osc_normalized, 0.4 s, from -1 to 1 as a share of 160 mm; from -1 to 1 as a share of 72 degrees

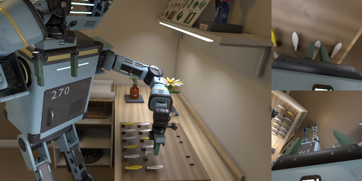R 303 -206 519, 0 0 -100, 0 -100 0, 110. L 460 231 61, -1 1 -100, 64 -77 -1, 19. Base. Camera 828 -592 733, -50 79 -36, 83 56 7

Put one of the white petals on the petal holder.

[0.000, 0.000, 0.000, 0.000, 0.000, 0.000, -1.00, -0.289, 0.384, 0.314, 0.000, 0.002, -0.083, 0.83, 0.000, 0.000, 0.000]
